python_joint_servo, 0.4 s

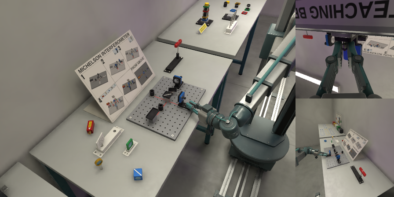R joints 15 73 114 114 -76 -95 -72, 592 -376 46, -40 -89 -20, 91 -41 -1, 8. Torso joints 685. Base. Camera 1318 -129 800, -61 -41 -68, -51 86 -6
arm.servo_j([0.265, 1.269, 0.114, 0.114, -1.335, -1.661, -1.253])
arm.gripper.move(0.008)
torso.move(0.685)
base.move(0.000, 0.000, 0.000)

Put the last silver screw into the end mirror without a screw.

arm.servo_j([0.265, 1.266, 0.114, 0.114, -1.334, -1.660, -1.250])
arm.gripper.move(0.020)
